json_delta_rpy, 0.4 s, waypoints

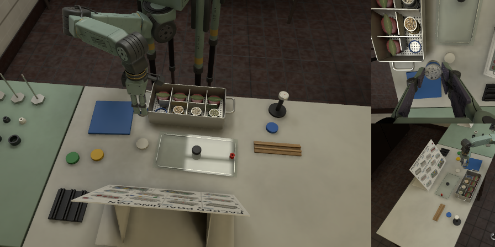R 646 134 152, 1 -1 -100, 96 29 1, 38. Base. Camera 1162 516 933, -53 -22 -82, -39 92 0

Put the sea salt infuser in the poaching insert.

{"arm": {"position": {"x": -76.5, "y": 23.6, "z": -11.8}, "rotation": {"roll": 0.2, "pitch": 0.6, "yaw": -0.1}, "grip": 0.30}, "base": {"forward": -0.1, "left": 0.0, "turn_left": 0.0}}
